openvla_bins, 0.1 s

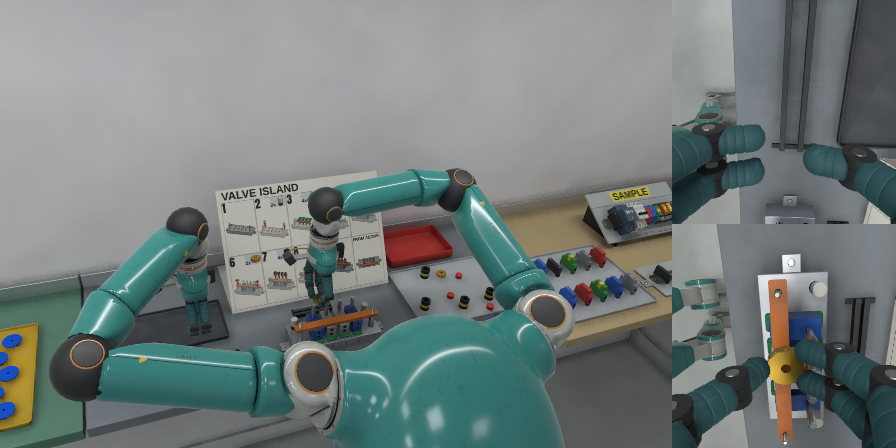R -37 156 1228, -8 82 57, -36 -55 75, 16, tips 0 -18 144, 12 15 146, -12 16 146. L -280 198 1136, -7 82 57, -35 -55 76, 22, tips 0 20 129, 12 -19 130, -12 -19 130. Base. Camera 982, 7 -82 -57

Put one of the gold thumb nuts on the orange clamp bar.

119 138 129 128 128 128 3 128 128 128 128 128 128 128 128 128 128 128 128 128 128 128 45 128 128 128 128 128 128 128 128 128 128 128 128
